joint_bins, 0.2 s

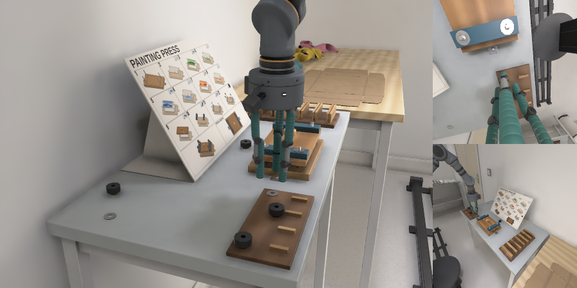R joints -17 24 36 114 -9 35 44, 553 -1 61, 0 0 -100, -87 -49 0, 36. Torso joints 731. Base. Camera 386 721 416, 34 -86 -37, -93 -36 -2

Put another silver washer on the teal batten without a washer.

128 128 127 128 128 128 128 72 128 128 128 128
